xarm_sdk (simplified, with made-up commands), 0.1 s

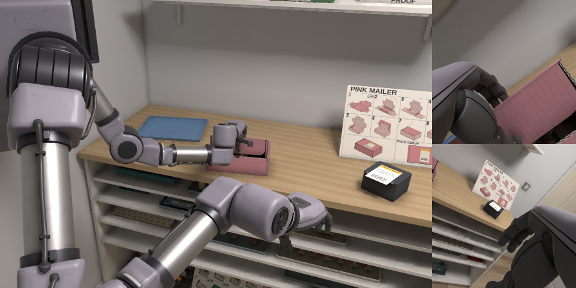R 449 -300 1095, 29 17 -94, 83 44 33, 52, tips 15 13 124, 24 80 126, 5 80 125, -14 81 121, -35 81 109. L 615 348 977, 31 42 -85, -50 -69 -53, 45, tips 15 -16 125, 23 -76 125, 5 -76 125, -13 -73 122, -33 -72 109. Base. Camera 78 -811 1593, 32 84 -44, 94 -35 1
right.set_servo_cartesian([449.3, -300.4, 1094.9, 160.4, -0.6, 118.2])
right.set_gripper_position(460)
right.move_thumb(14.5, 13.5, 124.1)
right.move_index(23.5, 80.3, 125.6)
right.move_middle(5.0, 80.4, 125.4)
right.move_ring(-13.8, 81.0, 121.4)
right.move_little(-35.3, 81.5, 109.4)
left.set_servo_cartesian([614.7, 348.4, 976.6, -148.2, 0.0, -36.2])
left.set_gripper_position(400)
left.move_thumb(14.6, -15.8, 124.5)
left.move_index(23.1, -76.2, 125.3)
left.move_middle(5.0, -75.8, 125.3)
left.move_ring(-13.1, -72.6, 122.0)
left.move_little(-33.3, -71.8, 109.2)
base.move(0.0, 0.0, 0.0)

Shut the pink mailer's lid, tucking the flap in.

right.set_servo_cartesian([449.5, -300.1, 1095.0, 160.4, -0.6, 118.2])
right.set_gripper_position(459)
right.move_thumb(14.7, 13.8, 124.9)
right.move_index(23.3, 80.1, 125.6)
right.move_middle(5.0, 80.5, 125.4)
right.move_ring(-13.7, 81.1, 121.4)
right.move_little(-35.7, 81.3, 109.4)
left.set_servo_cartesian([611.8, 345.3, 965.4, -146.2, 0.1, -36.7])
left.set_gripper_position(385)
left.move_thumb(14.7, -17.6, 124.4)
left.move_middle(5.0, -76.0, 125.3)
left.move_ring(-13.2, -72.7, 121.9)
left.move_little(-33.5, -71.6, 109.2)
